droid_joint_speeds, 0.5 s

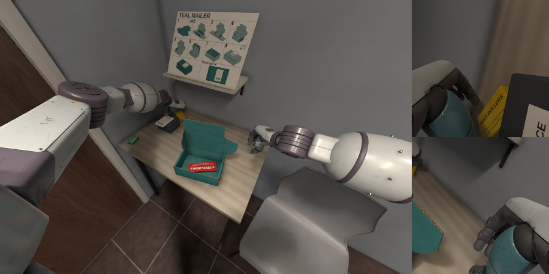R joints 101 49 -92 122 33 -58 77, 690 -55 941, 14 18 -97, 96 23 18, 26, tips 21 35 153, 30 81 155, 6 81 154. L joints 108 40 -117 45 -48 18 106, 1008 505 827, 40 37 -84, -70 72 -1, 51, tips 22 -9 153, 21 -107 155, 9 -55 93. Torso joints 463. Base. Head 18 44. Camera 204 25 1426, 69 22 -69, 30 -95 0

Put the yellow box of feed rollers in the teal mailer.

[0.00, 0.00, 0.00, 0.00, 0.00, 0.00, 0.00, 0.79, 0.000, 0.000, 0.000, 0.000, 0.000, 0.000, 0.000, 0.000, 0.000, 0.08, 0.04, -0.15, 0.16, -0.05, -0.09, 0.15, 0.57, 0.000, 0.000, 0.000, 0.000, 0.000, 0.000, 0.000, 0.000, 0.000, 0.000, 0.000, 0.000, 0.000, 0.00, 0.00]
